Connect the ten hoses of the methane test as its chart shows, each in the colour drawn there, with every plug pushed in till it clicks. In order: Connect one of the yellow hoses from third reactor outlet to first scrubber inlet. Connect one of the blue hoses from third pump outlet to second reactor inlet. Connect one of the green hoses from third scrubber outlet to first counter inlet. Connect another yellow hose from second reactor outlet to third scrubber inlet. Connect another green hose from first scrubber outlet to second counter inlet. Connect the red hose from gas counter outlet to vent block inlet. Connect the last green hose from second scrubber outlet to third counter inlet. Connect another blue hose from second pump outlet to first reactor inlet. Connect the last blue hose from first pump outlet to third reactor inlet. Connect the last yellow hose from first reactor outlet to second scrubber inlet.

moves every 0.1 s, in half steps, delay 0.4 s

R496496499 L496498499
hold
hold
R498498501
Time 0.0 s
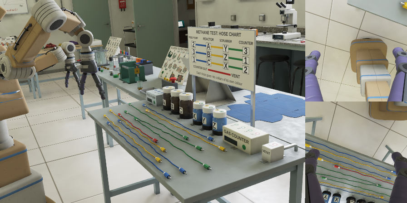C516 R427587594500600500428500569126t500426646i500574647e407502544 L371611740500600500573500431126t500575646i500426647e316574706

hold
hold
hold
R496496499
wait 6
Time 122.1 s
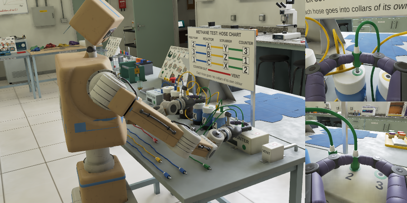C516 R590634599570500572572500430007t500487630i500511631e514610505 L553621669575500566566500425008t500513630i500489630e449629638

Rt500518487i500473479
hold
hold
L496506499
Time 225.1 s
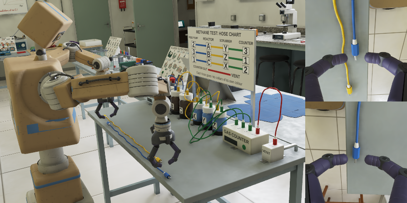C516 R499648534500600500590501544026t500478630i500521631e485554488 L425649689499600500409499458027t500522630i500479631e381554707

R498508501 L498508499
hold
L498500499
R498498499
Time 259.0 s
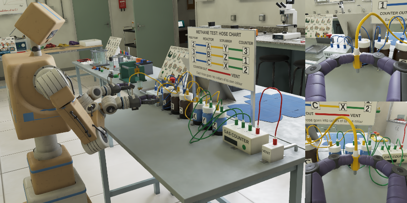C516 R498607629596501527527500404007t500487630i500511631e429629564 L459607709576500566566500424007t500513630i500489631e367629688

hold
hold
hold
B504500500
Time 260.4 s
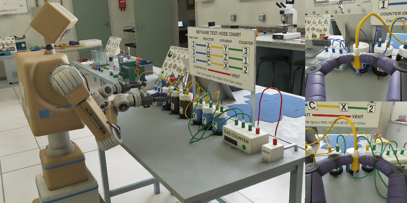C516 R513607636596500527527500404007t500487630i500511631e445629571 L474606717575500566566500425007t500513630i500489631e383629696

B527500501
L496496499 B519500500
B510500500
hold
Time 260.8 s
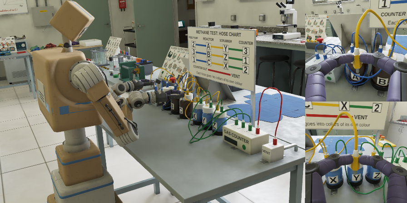C516 R530607644596500527527500404007t500487630i500511631e461629579 L490607725575500566566500425007t500513630i500489631e399629703

hold
hold
hold
R509506504e496502499 L510500506
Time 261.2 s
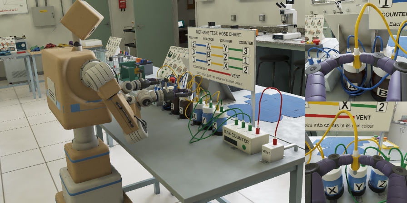C516 R538607649596500527527500404007t500487630i500511631e469629583 L498607729575500566566500425007t500513630i500489631e407629707

R521514509e488504501 L520502511e504498499
R537524515e488504503 L533506522e504500493
R549532520e502498506 L543510530e507500494
R555530520 L549514535500502500500e514494505
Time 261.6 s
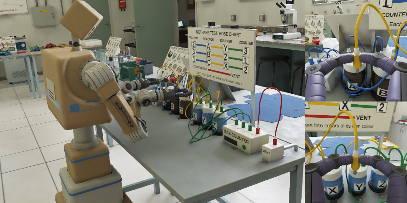C516 R537607649596500528528500404007t500487630i500511631e469629583 L498607729575500566566500425007t500513630i500489631e407629707

R556522516 L545514536e517488516
R551516513 L538512533
R544512511 L535508532
R531506508 L525506522
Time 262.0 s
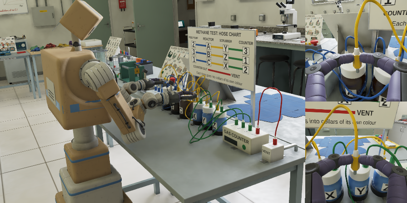C516 R545612652596500527527500404007t500487630i500511631e468629584 L505608734575500566566500425007t500513630i500489631e408629706

R518502506 L514502513
R509498502
L500496500
hold
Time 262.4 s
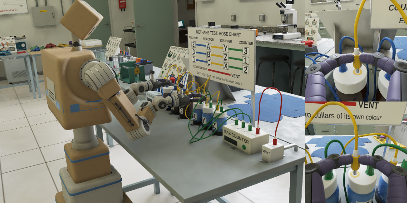C516 R557617655596499527527500404007t500487630i500511631e472626586 L515612742575500566566500425007t500513630i500489631e412626709

hold
hold
hold
hold
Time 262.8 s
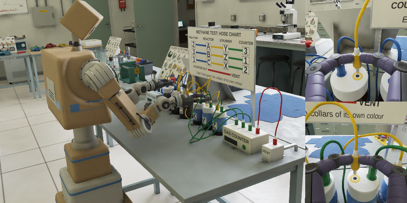C516 R560617656596500527527500404007t500487630i500511631e474626587 L517612743575500566566500425007t500513630i500489631e413626710

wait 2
R498500499 L498502499
R497504497 L496506499
R495504497 L496506499
R498504499 L498504499
R498506499 L498504499
R498508499 L499508498
R498510499 L499512498
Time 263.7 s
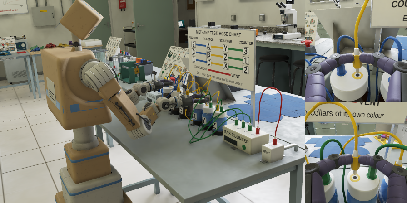C516 R560618656596500528528500404007t500487630i500511631e473626587 L517613744576500566566500424007t500513630i500489631e412626710

R498514499 L498514499
R498518499 L498518499
R498522499 L498524499
R498522499 L498522499
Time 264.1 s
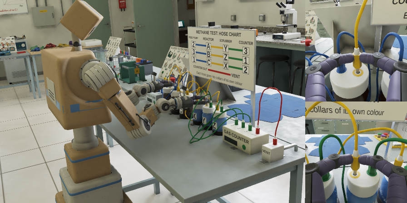C516 R559620656596500528528500404007t500487630i500511631e473626587 L517615744575500566566500425007t500513630i500489631e412626709

R500524500 L499524498
R500522500
R499510498 L498512499
R498502499 L498504499
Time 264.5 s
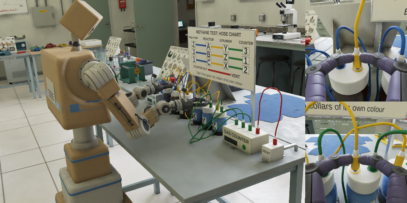C516 R559622656596499528528500404007t500487630i500511631e472626587 L516618743576499566566499424007t500513630i500489631e411627709

R498494499 L498496499
R498492499 L498494499
R498492499500500500500
hold
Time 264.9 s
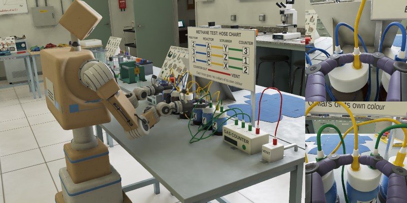C516 R559624656596499528528501404007t500487630i500512631e472626587 L517619743576499566566499424007t500513630i500489631e411627708

hold
hold
Rt500514491i500479486 Lt500486491i500522485
Rt500505497i500492496 Lt500495497i500508496
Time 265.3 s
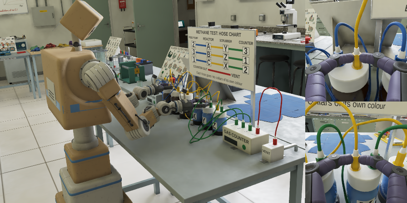C516 R559624656596501527527500404007t500487630i500512631e471627587 L517619744576501566566500424007t500513630i500489631e411627709

Rt500499500i500501500 Lt500501500i500499500
Rt500497500i500503500 Lt500503500i500497500
Rt500495500i500505500 Lt500505500i500495500
Rt500489501i500510500 Lt500511499i500488499
Rt500492501i500508500 Lt500507499i500491499
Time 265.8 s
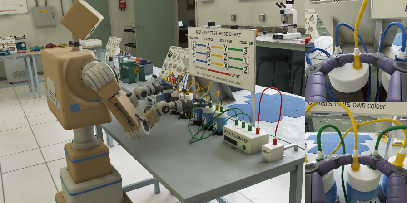C516 R559624656596500527527500404008t500487631i500511631e471627587 L517619743576500566566500424007t500513631i500489631e411627708

Rt500493501i500505500 Lt500503500
Rt500495500 Lt500499500i500499500
Rt500495500
Ri500502500
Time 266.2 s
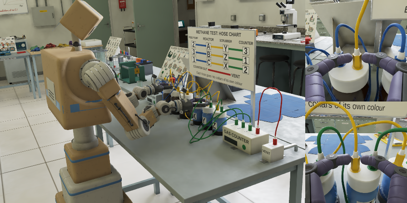C516 R559623656596500527527500404017t500483630i500516631e472627587 L516618743576500566566500424018t500519630i500484631e411627708

Rt500495501
Rt500494501i500502501
Ri500502501
hold
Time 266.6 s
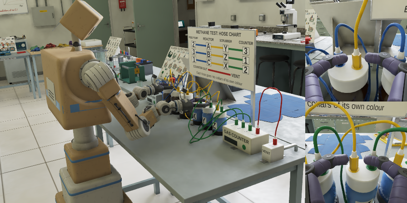C516 R559623656596500528528500404024t500480629i500520630e472627586 L517619743576500566566500424026t500522630i500479631e411627708

Rt500495502
hold
R493500504t500495503i500503502 L493498498
R488500501 L490496494e499500504
R477498498i500501501 L482496486e494502502
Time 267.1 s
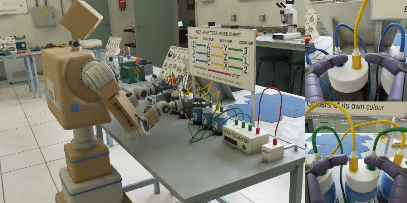C516 R559623655596500528528501404025t500479629i500520630e472627586 L517619743576500566566500424026t500522630i500479631e411627708

R465494495i500499500 L473496478
R451492486t500498501i500498499e484510486 L457492472
R442490476500500500500t500503499e481514476 L444488467502502499500
R441488466500498500500t500504498e478518464 L427488474502504499500
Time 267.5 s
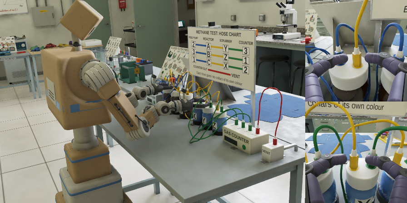C516 R558623655596500528528500404030t500477631i500523632e471627586 L515618742576500566566500424026t500522630i500479631e411627709

R441484458500496500500e477518454 L412486482500506500500
R440480452499494498500t500502499e471518448 L402484491500508500500
R440478448499494498500e458520445 L395484495500510500500e397510517
R445480449500494500500e459516449 L400484498501508498500e394504514
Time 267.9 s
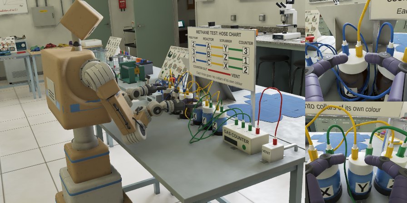C516 R547622652596501529529500404029t500475631i500521631e467630582 L505617736577500564564500423026t500522630i500479631e404630708

R450480451502494499500 L404484499501508498500
R463484462 L429486498502506499500
R475490476499498498500e475504478 L458490499
R489496489 L485496498
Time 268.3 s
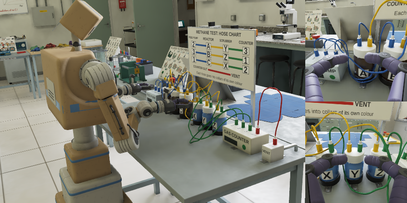C516 R534618642594501533533500406026t500478630i500521631e460634571 L484615734581501559559500419026t500522630i500479631e385633712

R497496495
hold
L498496501
hold
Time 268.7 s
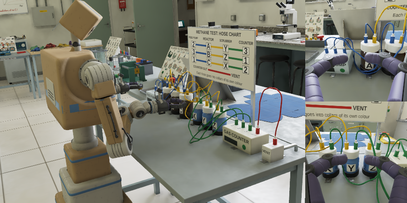C516 R527615635593501536536500407026t500478630i500521631e454635562 L471613734583501556556500417026t500522630i500479631e369631716

hold
hold
hold
hold
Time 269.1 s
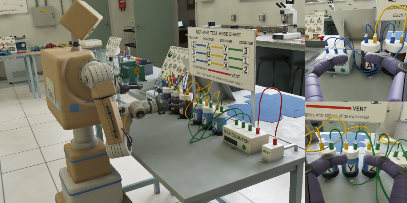C516 R527615635593500536536500407026t500478630i500521631e453636562 L471613734583500556556500417026t500522630i500479631e369631716

hold
hold
hold
hold
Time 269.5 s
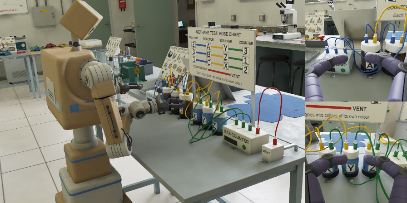C516 R527615635593500536536500407026t500478630i500521631e453636562 L471613734583500556556500417026t500522630i500479631e369631716

hold
hold
hold
hold
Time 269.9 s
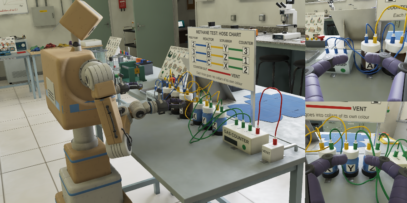C516 R527615635593500536536500407026t500478630i500521631e453636562 L471613734583500556556500417026t500522630i500479631e369631716

done
